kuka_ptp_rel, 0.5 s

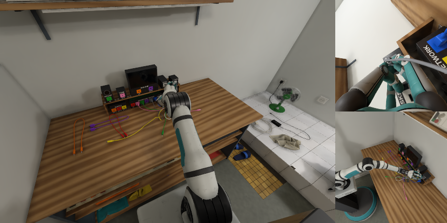R joints 10 62 69 -129 54 55, 880 -299 150, 66 -75 1, 75 66 1, 21, tips 0 28 100, 14 -4 148, 9 11 147, -8 11 147, -15 -4 147. Torso joints 583. Base. Camera 19 152 735, 67 -30 -68, -41 -91 0

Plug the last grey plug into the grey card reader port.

GRIP(34.9)
SET_index({index_x 0.6, index_y -1.0, index_z -0.6})
SET_middle({middle_x 5.3, middle_y 7.9, middle_z 0.5})
SET_ring({ring_x -6.1, ring_y 9.1, ring_z 0.0})
SET_little({little_x -1.2, little_y 0.1, little_z 0.5})
